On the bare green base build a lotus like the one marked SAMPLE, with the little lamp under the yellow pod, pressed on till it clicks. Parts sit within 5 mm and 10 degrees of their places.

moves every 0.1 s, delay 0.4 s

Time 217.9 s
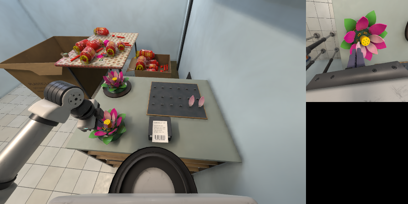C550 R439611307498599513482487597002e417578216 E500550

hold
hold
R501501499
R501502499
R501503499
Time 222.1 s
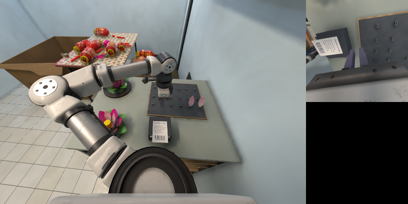C550 R514611342498600493498507600014e431555303 E500550

R562501530497504499500
R554507526497503499500
R543514520497502498500
R527516512
R513514506500501499500
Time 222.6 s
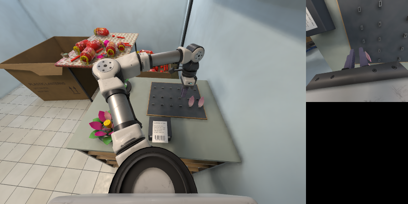C550 R546611357498599485505515599014e461556328 E500550

R504508502
hold
R500501501500500500500
hold
R500500500
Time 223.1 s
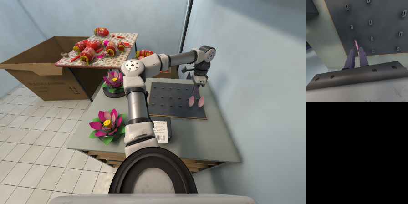C550 R562617364498598481508519598014e481561336 E500550

hold
R500504499
R500509499
R499516498
R499519497
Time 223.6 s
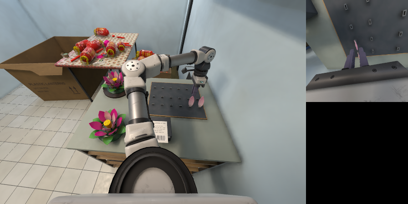C550 R562617364498598481508519598014e482561337 E500550

R499516497
R500509498
hold
R500501500
R500500500500500501486
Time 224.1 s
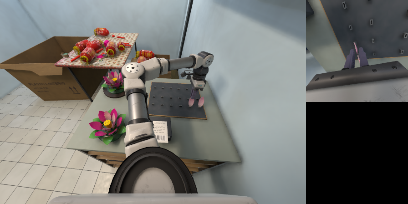C550 R562624363498598481508519598014e481564337 E500550

hold
hold
hold
hold
hold
R500500500
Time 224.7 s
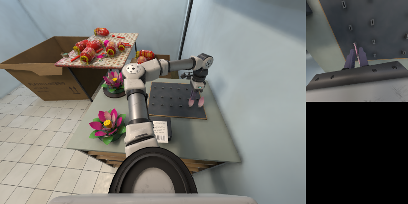C550 R562625363498598481508519598014e481565337 E500550

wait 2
R500493500
R499483500
R496464498500498500500
R490451495501494500500
R476443490501488501500
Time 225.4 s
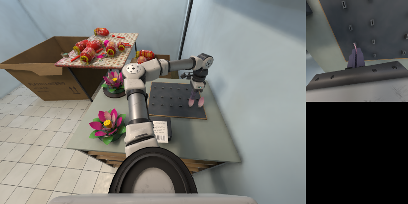C550 R562625363497598481508519598002e481565337 E500550

R461444485502481503500
R447458480503474503500
R439476476503469503500
R435491475502467503500
R435498475502467503500e440490453
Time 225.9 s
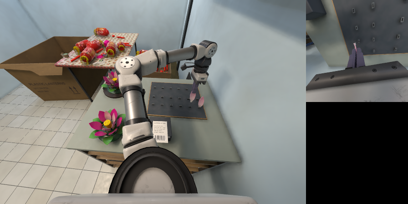C550 R557607361499598483499517598002e476555334 E500550

R436501475502467502500e441506453
R435501475502467502500e443513449
R435501475502467501500
R435501475502467501500
R435501475502466500500
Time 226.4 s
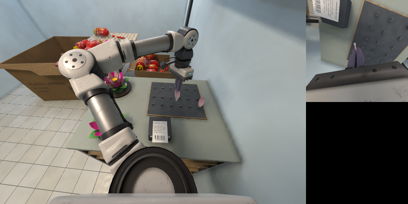C550 R531594351501599488455511588002e447543314 E500550

R435501475501466500500
R435501476501467499500
R436500476501467499500
R436500476501467498500
R436500476501467498500
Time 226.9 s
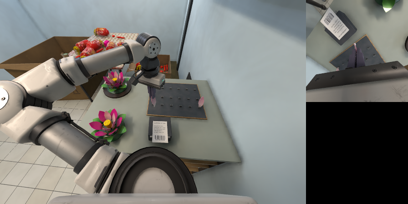C550 R498594338505600495413506549002e422546282 E500550

R435501476501467498500
R436501476500468498500
R440505478500470497500
R446512480500472497500
R458525484500478498500
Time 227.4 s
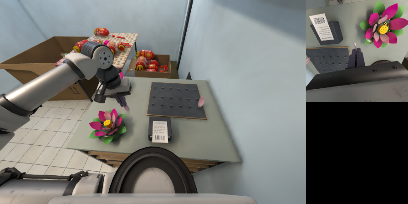C550 R462594323509600503401509487002e414551243 E500550

R470537489500485499500e500532479
R484542495500492499500e495544491
R493539498e495545496
R498527500e497529500
R500514500e499514499
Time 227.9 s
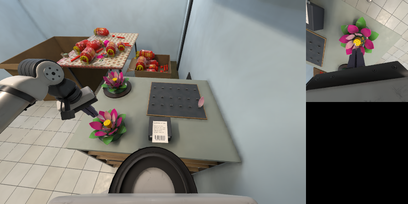C550 R433600312511599508421514440002e418557218 E500550

R500505500e500503499
Re500501500
hold
hold
hold
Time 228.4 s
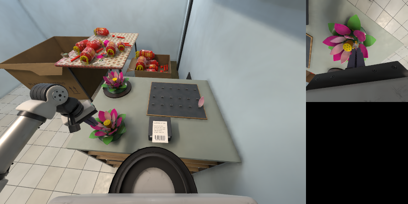C550 R429616310512599509426515435002e417574216 E500550

R500501499e500505499
R499502499e499512500
R499503499
R500503500
R500503500
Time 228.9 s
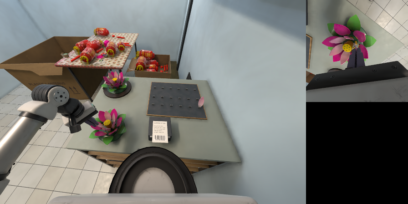C550 R429616310512599509426515435002e417574216 E500550

R500503500
R500504500
R500505500
R500505500
R500505500
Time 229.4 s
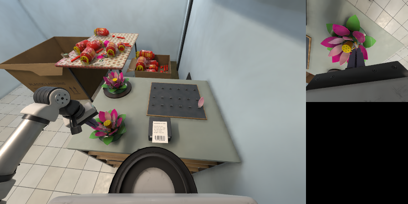C550 R429618310512599509426515435002e416578216 E500550

hold
hold
hold
R500500500500500500512
hold
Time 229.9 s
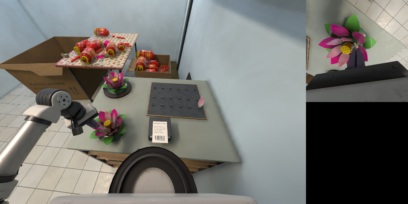C550 R429621310512599509426515435002e417579216 E500550

hold
hold
hold
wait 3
R499493499
R498485499
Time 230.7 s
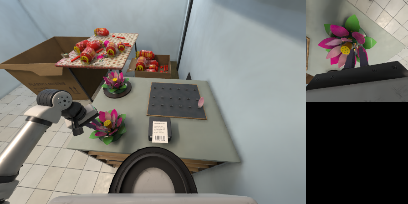C550 R429621310512599509426515435014e417580216 E500550

R499478499
R504478500500503501500
R517485504500508501500
R531494510500514502500
R547500517500521503500
R558501521499526503500
R564500522499529503500
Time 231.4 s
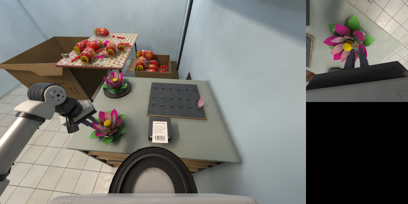C550 R429613310511599509425514436014e417575216 E500550

R564500522499529502500
R564500522499529502500e497492571
R565500522499529502500e501494574
R565500523499529501500
R564500523499529501500
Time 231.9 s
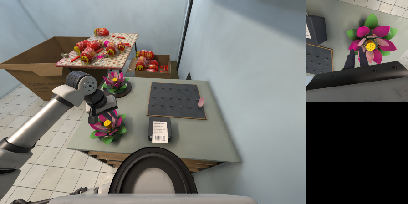C550 R453612318509600504406510468014e412571235 E500550

R564500523499529500500
R564500522499529500500
R564500523498529499500
R564500523498529499500
R564500523498529499500
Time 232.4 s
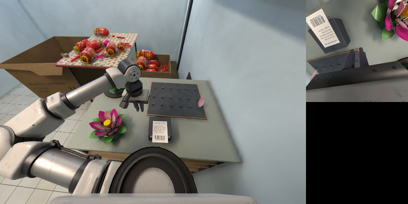C550 R486611331506600498402506519014e414565274 E500550

R564499523499529499500
R564499524498529498500
R564500524498529498500e561507545
R564500524498529497500e564508539
R565500524498529497500e567508533
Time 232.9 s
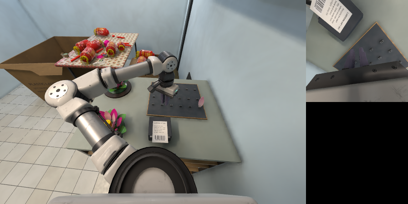C550 R515611341504600492421508561014e435563310 E500550

R564500524498529497500
R561502523498528497500
R553509519498524497500
R542516514498519497500
R526517509499512498500
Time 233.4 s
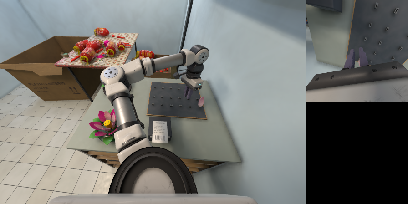C550 R552611355501599486468514594014e467565333 E500550

R513514505500506498500
R503508502500502499500
hold
hold
R500500501
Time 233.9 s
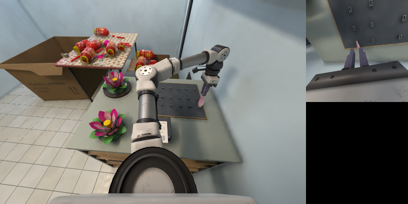C550 R577616362498598481506519598014e495569339 E500550

hold
R501504501
R501509500501500501500
R501515498
R500518497
R500515498
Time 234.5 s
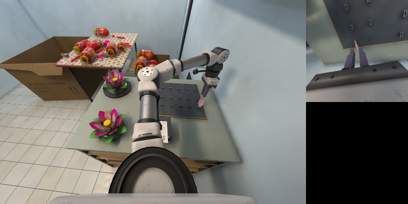C550 R578618363498598481508519598014e496570340 E500550

R500508499
R500503499
hold
hold
R500500500500500500486
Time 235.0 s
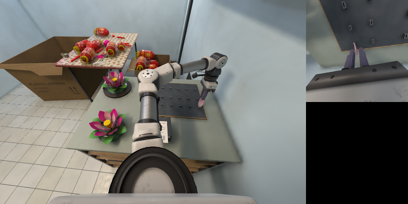C550 R578625362497598482508518598014e496573340 E500550

hold
hold
hold
hold
hold
hold
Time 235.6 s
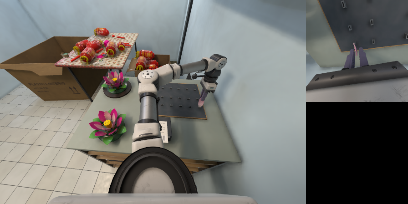C550 R578625362498598482508518598007e495573340 E500550

hold
R500492501
R499482500
R495463499501499500500
R488451497501497500500e490467496
R474443493500493500500e474457491
R459444489500490501500
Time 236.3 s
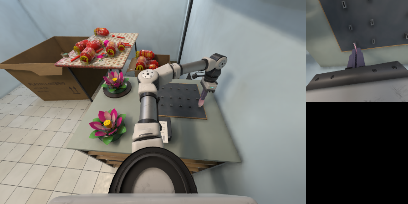C550 R578625362497598482508519598002e495573340 E500550

R445459485500486501500
R437477483501484501500
R432492482501483501500
R431498482500483501500
R432501482500483501500
